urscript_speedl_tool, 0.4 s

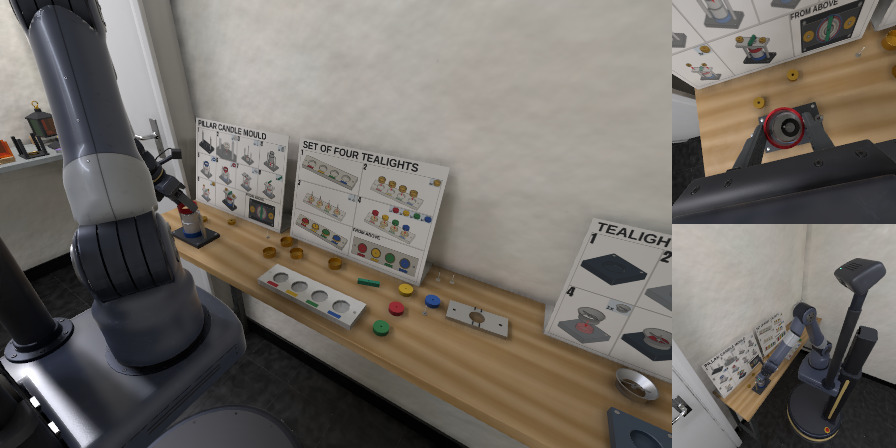R -435 424 818, 30 86 42, 84 -3 -54, 53. Base. Camera 535, 1 51 86, 100 -1 0

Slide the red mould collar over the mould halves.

speedl(in_tool([-0.009, 0.003, 0.017, 0.00, 0.00, 0.00]), a=5)
rq_move(155)
set_base([0.000, 0.000, 0.000])
